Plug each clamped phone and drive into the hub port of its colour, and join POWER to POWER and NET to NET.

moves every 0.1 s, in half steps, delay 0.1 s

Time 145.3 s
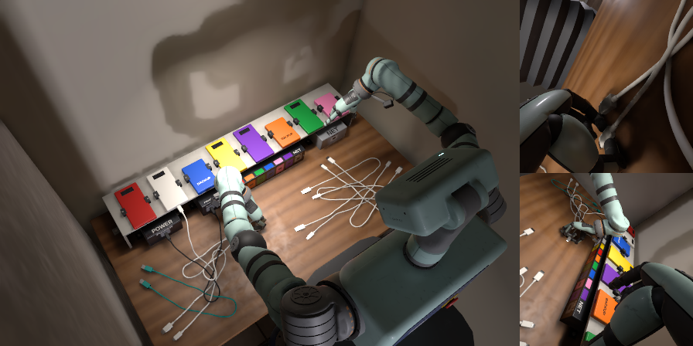C557 R569757464497600508406500466061t513489603i513589604m505537562e647738432 L506819408521596520431500572004t515472589i515448589m506463559e500751353

Lt500503501i500500501m500500503
Lt501494499i501506499m500500499
Lt502488496i502511496m500500497
Lt502488496i502510496
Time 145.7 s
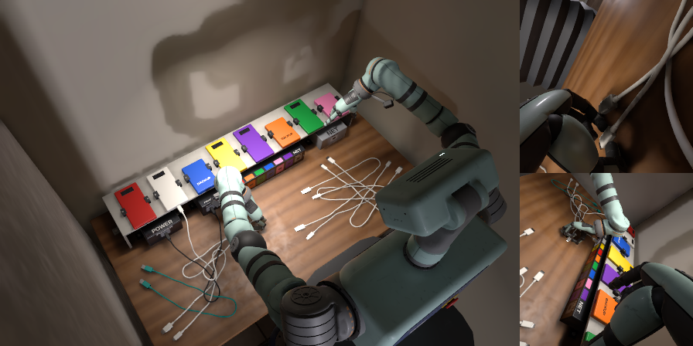C557 R570757464497600508406500466061t513489603i513589604m505537562e647738432 L506819408521596520431500572004t514473589i515449589m506463561e500752353

Lt501490496i501509496m500500497
L500498500m500500497
L500490500i502510496
L501476498t501492496i502509496m500500497
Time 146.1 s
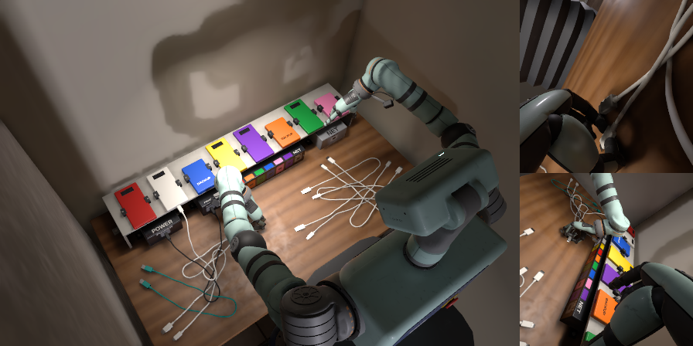C557 R569757464497600508406500466061t513489603i513589604m505537562e647738432 L506818408521596520431500572002t515471589i515450590m506463557e500752353

L499472497t500497498i501506498
L499484497t500496498m500500498
Lt499497499i500504498m500499498
hold
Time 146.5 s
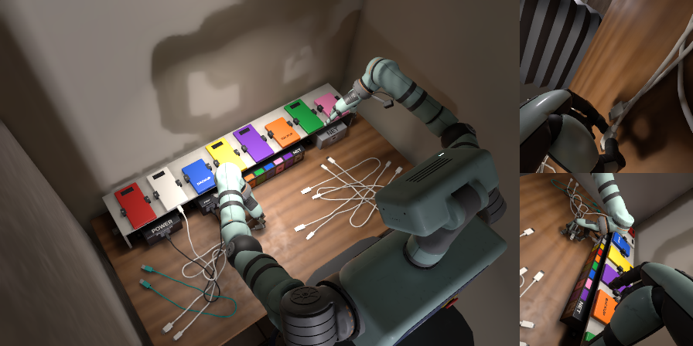C557 R569757464497600508406500466061t513489603i513589604m505537562e647738432 L506814408521596520431500572002t515472590i515450591m506463554e497753350

Lt500495498i501505498
hold
hold
L499486497500490500500
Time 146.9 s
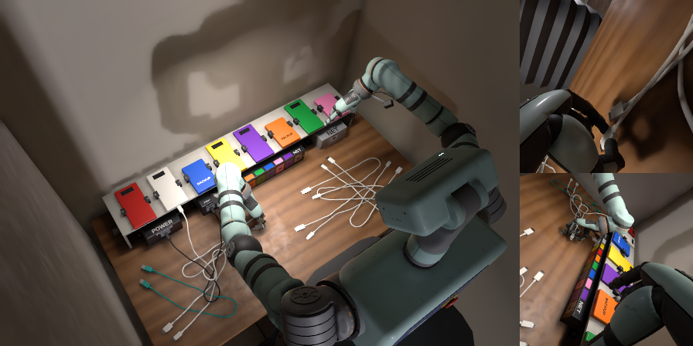C557 R569757464497600508406500466061t513489603i513589604m505537562e647738432 L506814408521596520431500572003t514472590i515450591m506462553e497753350

L497468498500478500500
L487456498500460500500t501494498i501506497
L475448498501444498500t501493497i501508496
L463454497501436498500t501491496i502509495
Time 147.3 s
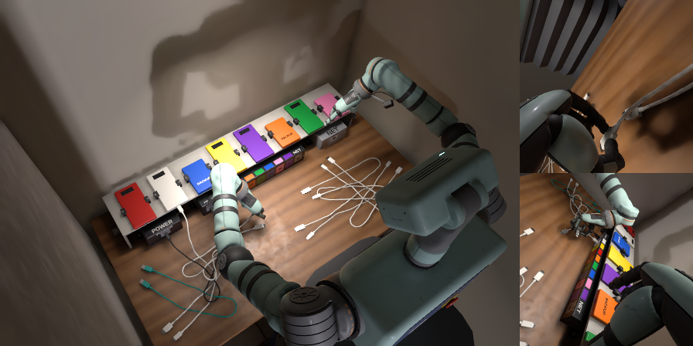C557 R570757464497600508406500466061t513489603i513589604m505537562e647738432 L504806408515596524416499554003t515472590i515451591m506462553e492756344

L455466496501434498500t501490496i502510495
L450474495501432498500t501489495i502511494
L449476497503432499500t501490495i501510494
L450478499503432499500t501491496i502509495
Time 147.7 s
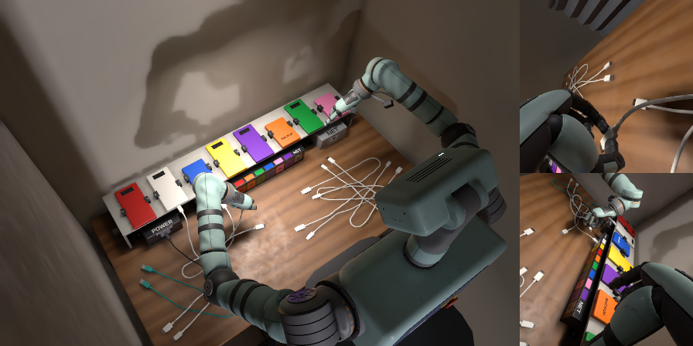C557 R569757464497600508406500466061t513489603i513589604m505537562e648738432 L493798408501596529400500505002t515472590i515451591m506462553e484760330

L452480503501432498500t501492497i502508496
L454486510502438501500t501491496i502509495
L462494517502446501500t501490495i501510494e508512488
L473500518502462501500t501489494i501511493
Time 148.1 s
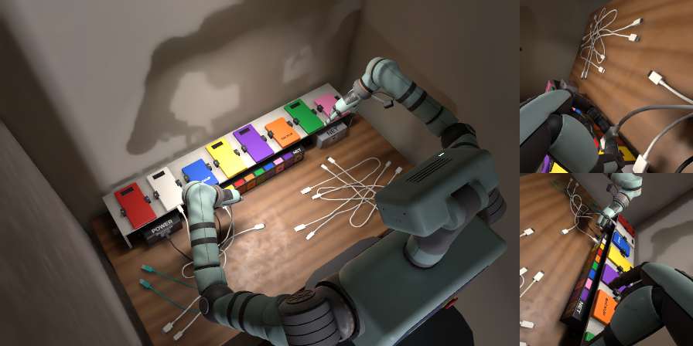C557 R569757464497600508406500466061t513489603i513589604m505537562e647738432 L482794410487595528410500457002t515472590i516451591m506462553e482763321

L485504514502478501500t502488493i502512492
L495504507500490500500t501489495i502511494
Lt501493497i502507496
L501502498t500495498i501506497
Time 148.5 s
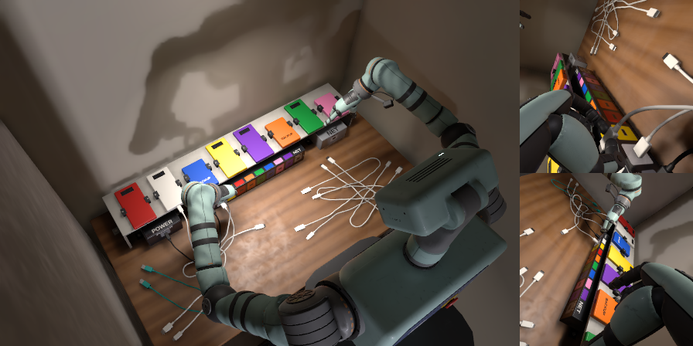C557 R569757464497600508406500466061t513489603i513589604m505537562e647738432 L479794412483595525417500444002t515472590i515451591m506462553e484764321

L501502498502500501500
hold
hold
L483502503495498497500
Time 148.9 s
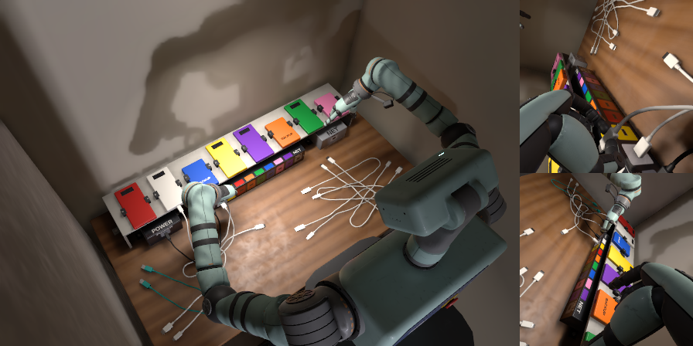C557 R569757464497600508406500466061t513489603i513589604m505537562e647738432 L479794412482595526417500444003t515472590i515451591m506462553e484764321

L468502507490494490500
L467500514488494489500
L469500517490496490500t501493497i502507496
L478500514493496495500t500494497
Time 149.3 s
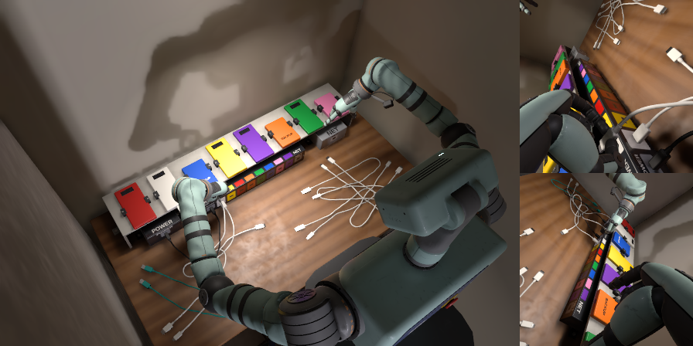C557 R569757464497600508406500466061t513489603i513589604m505537562e647738432 L473794415488598518419501441003t515472590i515451591m506462553e482760326

L489500509497498498500t501493496
L495500504t500494497
Lt501495498i500506496
hold
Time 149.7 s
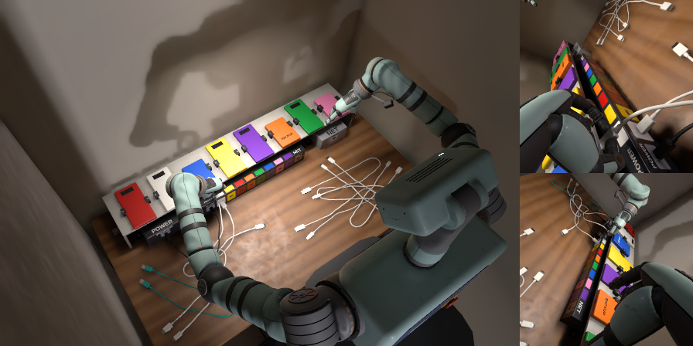C557 R569757464497600508406500466061t513489603i513589604m505537562e647738432 L470794417490598516420502440002t514472590i517451591m506462553e481756331

hold
hold
hold
hold
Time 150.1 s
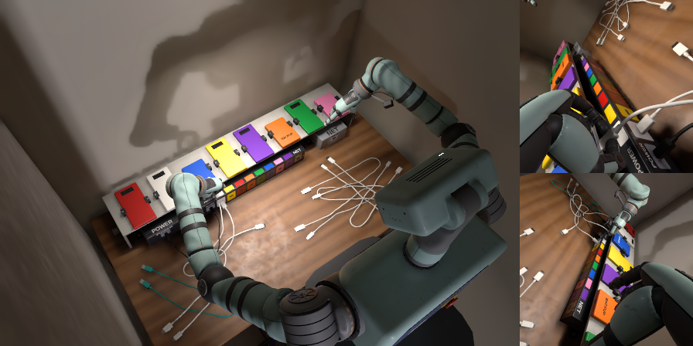C557 R569757464497600508406500466061t513489603i513589604m505537562e647738432 L470794417490598516420501440003t515472590i515451591m506462553e481756331

hold
hold
L499500502
L498500503
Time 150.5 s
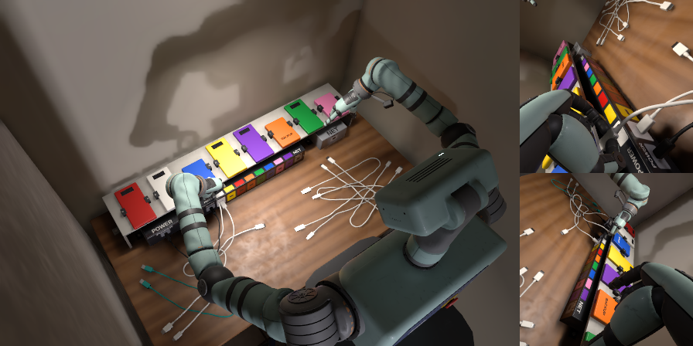C557 R569757464497600508406500466061t513489603i513589604m505537562e647738432 L470794417490598516420501440003t515472590i515451591m506462553e481756331

L498500503
L498500503
L498502503
L498502503t500494498
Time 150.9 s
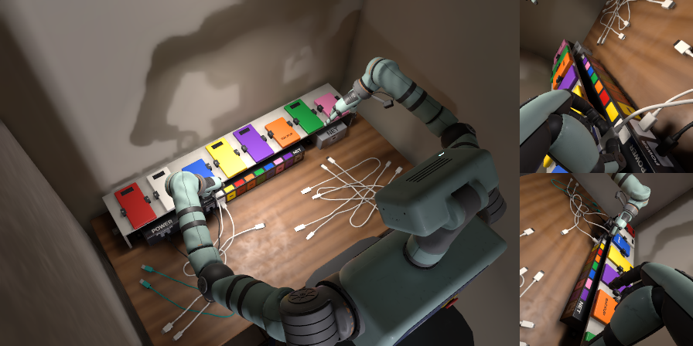C557 R569757464497600508406500466061t513489603i513589604m505537562e647738432 L470794418490598516420501440003t515472590i515451591m506462553e481755332

L496500502t499492497i501507496
Lt500491496i502508495
L497502501t500490495i502510494
L499502502t500489495i502511494
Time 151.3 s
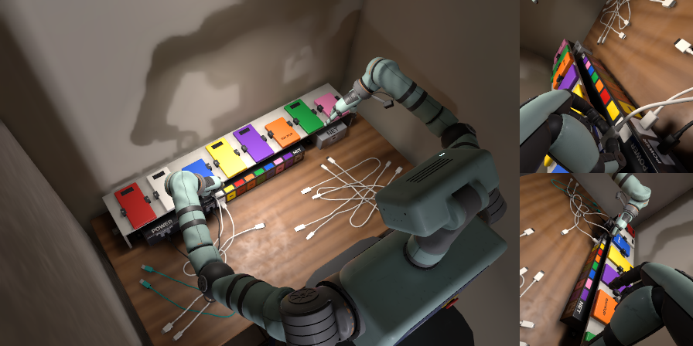C557 R570757464497600508406500466061t513489603i513589604m505537562e647738432 L469794418490598516420501440002t516472590i516451591m506462553e481755333

Lt500488494i502512493
hold
hold
hold
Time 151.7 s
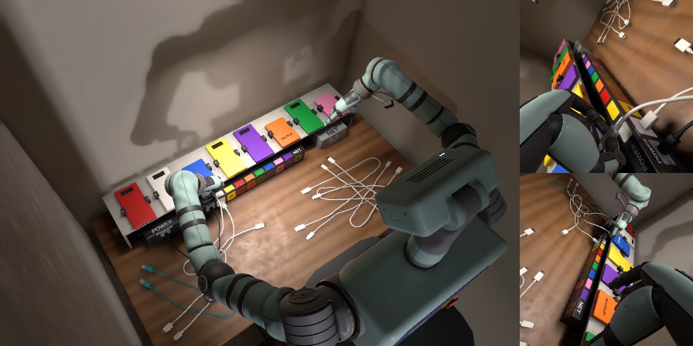C557 R570757464497600508406500466061t513489603i513589604m505537562e647738432 L469794418490598516420501440001t516471590i515451591m506462553e481755333

hold
hold
L496500502500506500500t499487493i503514490
L495500504500512500500t501481488i505519485
L495500504500514500500t501480488
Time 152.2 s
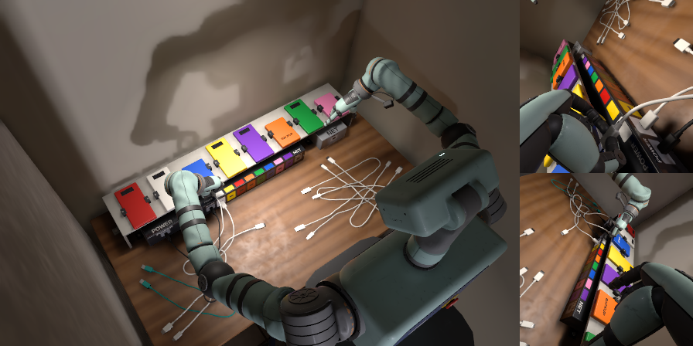C557 R570757464497600508406500466061t513489603i513589604m505537562e647738432 L469795418490598516419501441001t516471590i515451591m506462553e481754334

L495500504500516500500i504520484
L495500504500518500500
L495500504500516500500
L495500507500502500500
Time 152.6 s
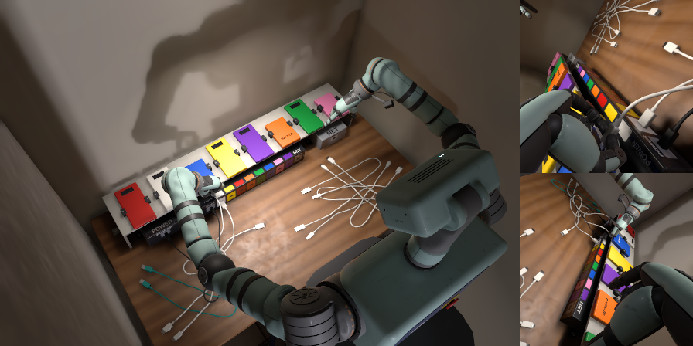C557 R570757464497600508406500466061t513489603i513589604m505537562e647738432 L469794419492598517412501452000t518470589i516451591m506462553e481751337

L495500507500486500500
L495500507500476500500
L493502507500476500500
L493502507500490500500t498481489i504521483
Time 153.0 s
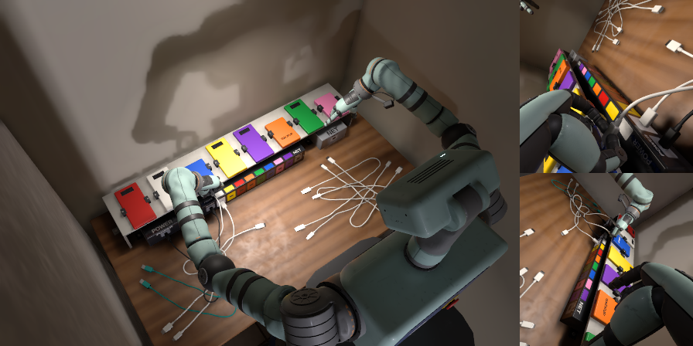C557 R570757463497600508406500466061t513489603i513589604m505537562e647738432 L468794419491598517416501446000t518469589i516451591m506462553e481752336

L492502509500504500500t500480488i504520486
hold
hold
hold
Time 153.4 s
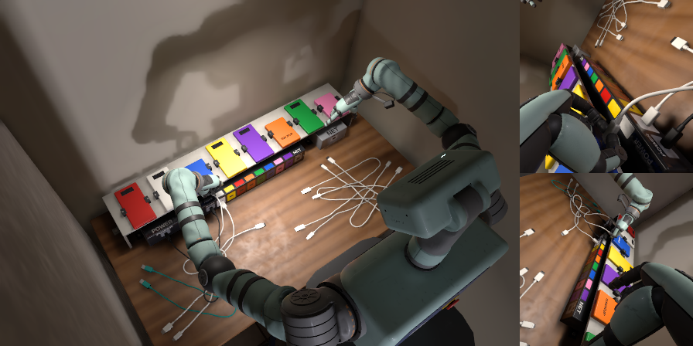C557 R570756463497600508406500466061t513489603i513589604m505537562e647738432 L468794419490598517417501444000t519469589i515451591m506462553e481752336

hold
L495502504498502499500
L496502502498506499500
L495502504500508500500
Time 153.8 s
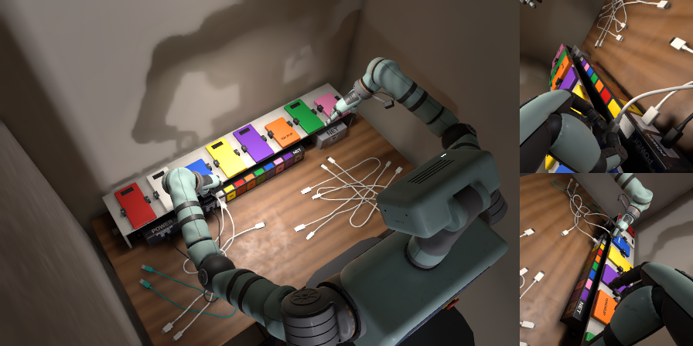C557 R570757463497600508406500466061t513489603i513589604m505537562e647738432 L468794419491598517416502445000t520468589i515451592m506462553e481752337

L497502505500510500500
L497502505500510500500
L495504504499510502500
L495502504497500501500
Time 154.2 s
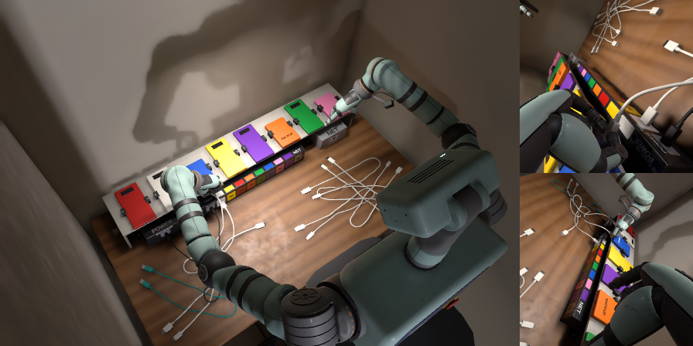C557 R570757463497600508406500466061t513489603i513589604m505537562e647738432 L468794420492598517413502451000t520468589i515451592m506462553e481750339

L494500505498490499500
L494502505500486500500
L494502505500486500500
L491502506
